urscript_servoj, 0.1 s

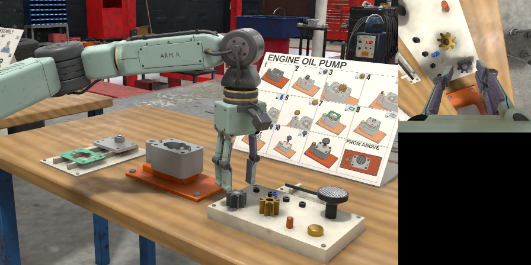R joints -51 96 82 94 -97 -98 -137, 758 28 87, -1 -1 -100, -100 -5 1, 48. Torso joints 618. Base. Camera 334 -716 420, 40 87 -28, 91 -41 1
servoj([-0.8828, 1.6791, 1.4278, 1.6408, -1.6995, -1.7043, -2.3930])
rq_move(152)
set_torso([0.618])
set_base([0.000, 0.000, 0.0000])

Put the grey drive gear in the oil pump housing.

servoj([-0.8888, 1.6639, 1.4615, 1.6557, -1.6814, -1.6692, -2.3953])
